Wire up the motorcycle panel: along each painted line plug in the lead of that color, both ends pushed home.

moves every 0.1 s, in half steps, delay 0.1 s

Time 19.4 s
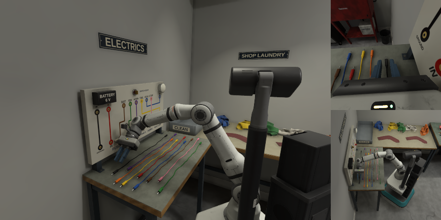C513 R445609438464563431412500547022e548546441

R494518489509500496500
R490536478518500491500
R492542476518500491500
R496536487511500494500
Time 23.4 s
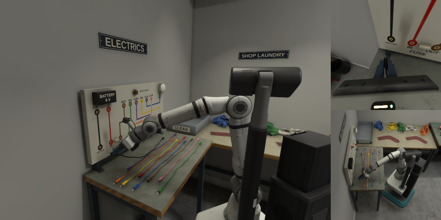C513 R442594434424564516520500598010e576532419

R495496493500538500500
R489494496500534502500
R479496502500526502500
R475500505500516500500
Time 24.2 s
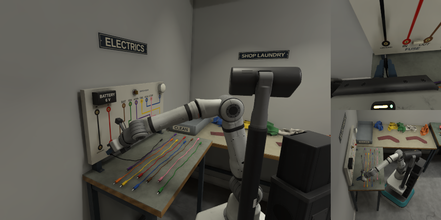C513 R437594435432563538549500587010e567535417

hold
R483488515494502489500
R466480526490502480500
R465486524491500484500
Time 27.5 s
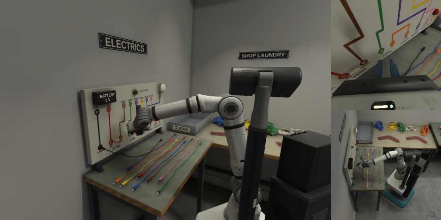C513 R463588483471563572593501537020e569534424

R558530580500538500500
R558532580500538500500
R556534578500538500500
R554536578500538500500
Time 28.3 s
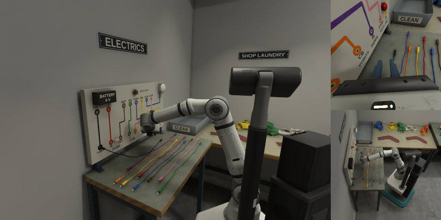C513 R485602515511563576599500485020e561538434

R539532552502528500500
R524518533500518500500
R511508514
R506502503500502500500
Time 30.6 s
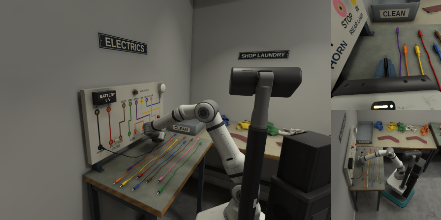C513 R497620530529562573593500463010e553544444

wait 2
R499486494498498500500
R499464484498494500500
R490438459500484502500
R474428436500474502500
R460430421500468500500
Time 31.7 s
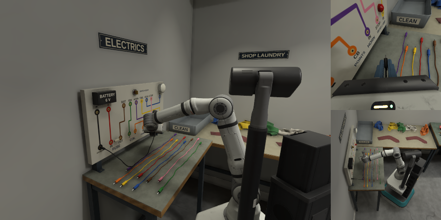C513 R485597507502563578600500497010e568535428

R445444414500464500500
R445442414500462500500
R447442414500462500500
R447442414500464500500
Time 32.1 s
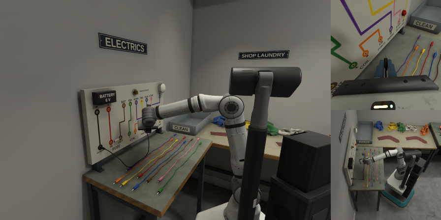C513 R473585489481563576597500524010e575533423

R447442414500464500500
R448442412500462500500
R448442410500462500500
R448442410500462500500
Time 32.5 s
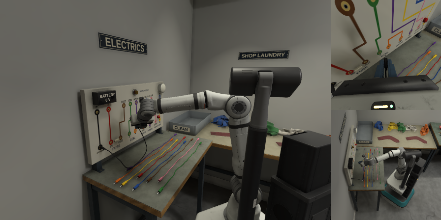C513 R462573470462563568587499549010e577532420

R448442412500462502500
R450442413498464502500
R448442410498464500500
R446442410500462500500
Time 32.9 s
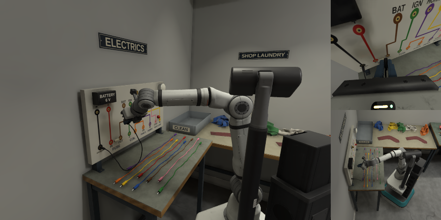C513 R451560451445563555571500571010e575532418

R445446414500464500500
R449458439500472502500
R454474467500480502500
R465488491
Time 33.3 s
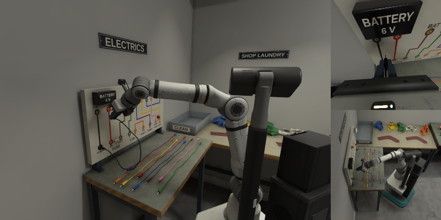C513 R440550436434563541553500585010e568534417

R479496502500496500500
R491500504
hold
R500500500
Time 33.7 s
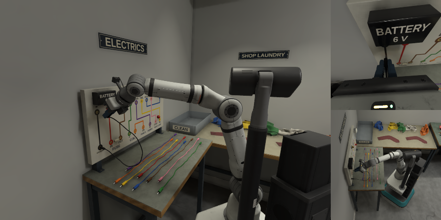C513 R436549436433563538550500587010e566535417

hold
hold
hold
hold
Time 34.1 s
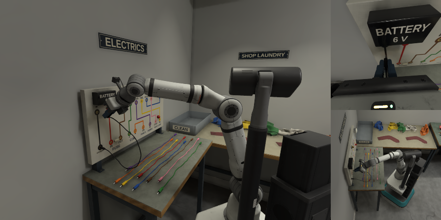C513 R436549436433563539550500587010e566535417

hold
hold
hold
hold
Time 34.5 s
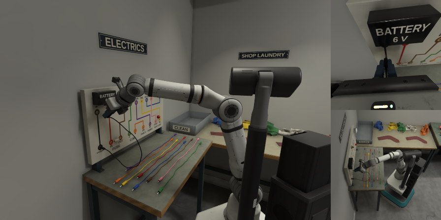C513 R436549436433563539550500587010e566535417

R486490508
R473480515502500500500
R470486517
R477492514
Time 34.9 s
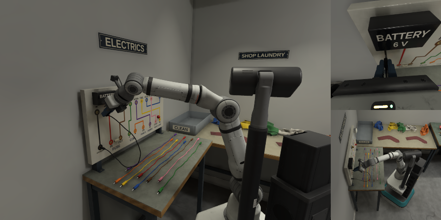C513 R433547437433563539550500587010e562536417

R481496513500500502500
R480500510
R480500510
R480500510
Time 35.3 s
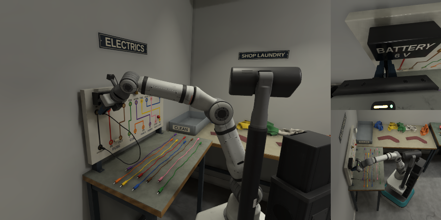C513 R428547440432563539550500587009e556539418

R479502512
R479504512
hold
R484504509
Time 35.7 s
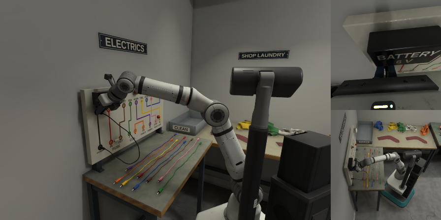C513 R426546442433563539550500587010e553540418

hold
hold
hold
hold
R493504505502500502510
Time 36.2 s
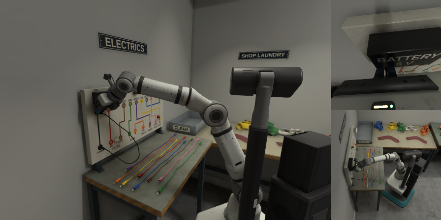C513 R425546442433563539550500587010e552540418

R500502502
R500502500
R502500498
R516486491
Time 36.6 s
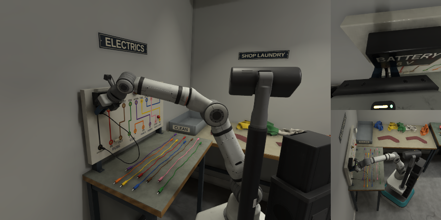C513 R425547442432562539550500587020e554540418

R534476482
R557464468500504500500
R572458465500512500500
R567450499498522500500
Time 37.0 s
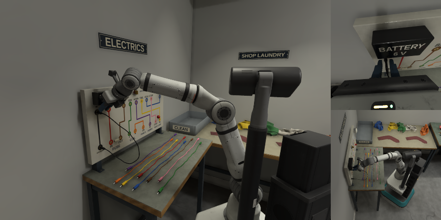C513 R436540436434562542553500585020e562536416

R553450543498528498500
R546478578498532498500
R551510592500532498500
R557530595500530500500
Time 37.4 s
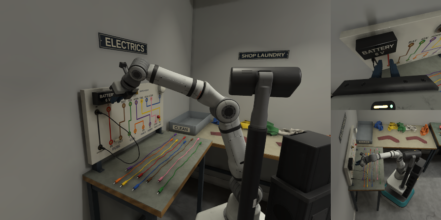C513 R447535449445563554570500571020e565535418

R554542590500528500500
R555548586500528500500
R555548584500528500500
R555550584500528500500
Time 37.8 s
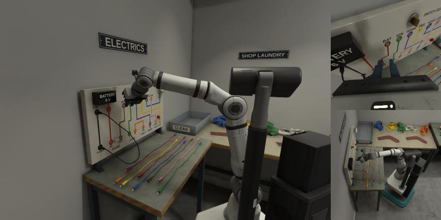C513 R459545468457563564583500556020e574533420

R555552582500528498500
R556554580500528498500
R556554580500528500500
R556556580500528500500
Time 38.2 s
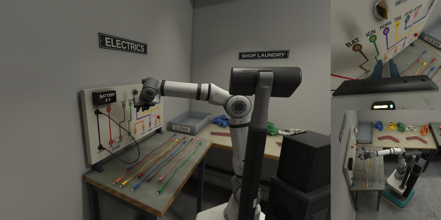C513 R470555483469563571592500540020e577532422

R556556578500528500500
R554556578500528500500
R554554578500528500500
R556556578500528498500
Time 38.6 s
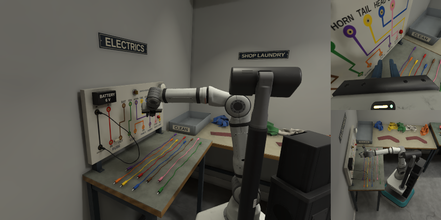C513 R483568502486563576598500518020e579532425

R556556578500530498500
R554556578500530500500
R555558576500528500500
R556558576500528500500
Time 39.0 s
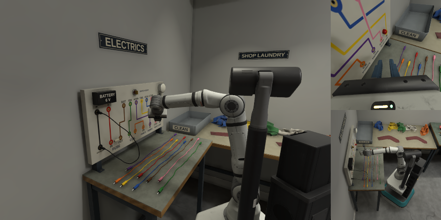C513 R495580519502563578600500497020e575533429

R555558576500528500500
R553558575500528500500
R553556573500528500500
R555558574500530500500
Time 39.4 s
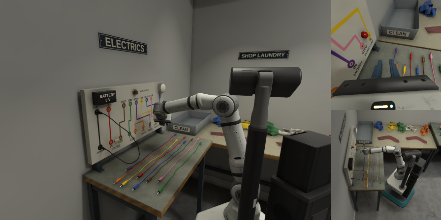C513 R507593535518563575597500476020e570536437

R555558576500530500500
R553558575500528498500
R551554571500526498500
R539542552502520500500
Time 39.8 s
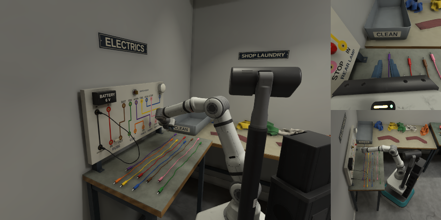C513 R518605550534563570590499457020e563541449

R526526534502514500500
R511510514
hold
hold
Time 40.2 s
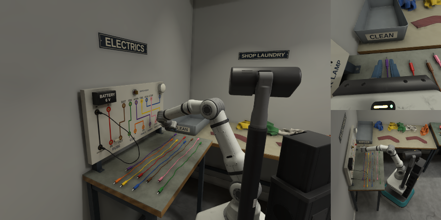C513 R522609555538563568587500451020e562543453

hold
hold
R508522510
R515544519
R513550519
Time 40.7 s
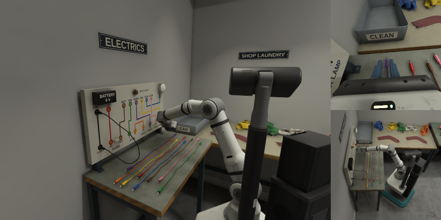C513 R522610555538563568587500451020e562543453

R506540511
R503526505
R502516502
R500506500
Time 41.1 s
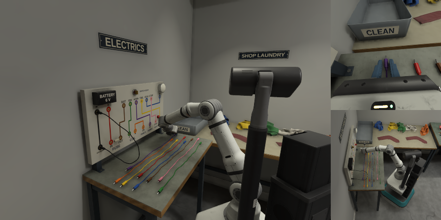C513 R524619558538563568587500451020e560545456

hold
hold
R500502498498500500480
hold
hold
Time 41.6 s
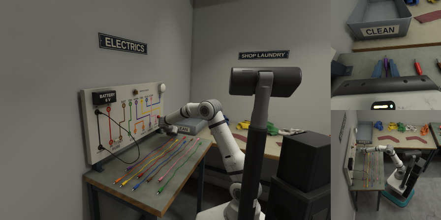C513 R524620558538563568587500451014e560545456

hold
hold
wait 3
R500482498500498500500
R499462494500494500500
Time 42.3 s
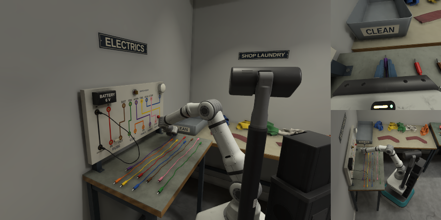C513 R524620558538563568587499451010e560545456

R493448484500482502500
R484450479500470500500
R478460477500464500500
R474470479500464500500
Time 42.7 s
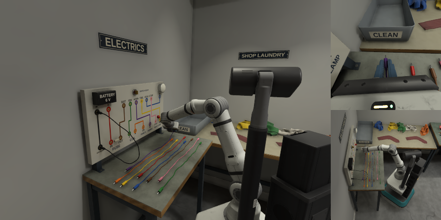C513 R521609555524563574595500469010e567539448

R474476479500464500500
R476476479500464500500
R476476479500464500500
R476478479500464500500
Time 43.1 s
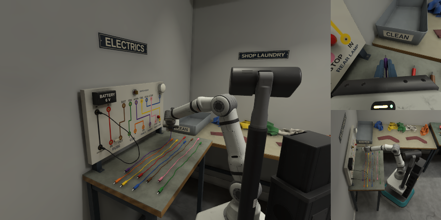C513 R516604550504563578600500495010e574536441

R476478479500464500500
R478478479500464500500
R476480479500464502500
R476482477498462502500
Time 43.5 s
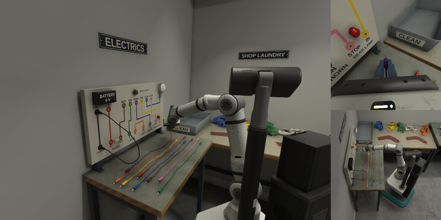C513 R510600546483563576598500521010e580533436

R478482477498462500500
R478482477500464500500
R476484477500464500500
R478488475500464500500
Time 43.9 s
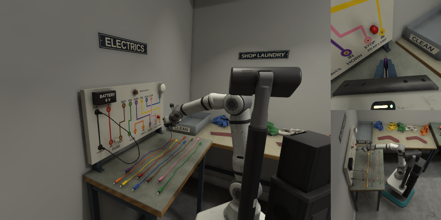C513 R505596541464563568589500547010e584532432

R478488475500462500500
R477490473500462498500
R477492471500462498500
R476496469500462500500
